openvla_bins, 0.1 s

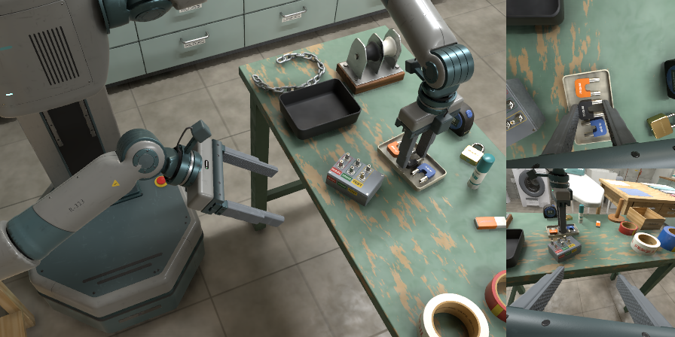R 36 49 939, 84 28 47, 7 80 -60, 100. L 351 -27 1122, 0 61 80, 86 -41 31, 44. Camera 905, 0 -60 -80

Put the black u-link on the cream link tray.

128 128 128 128 128 128 199 128 129 129 128 128 128 69
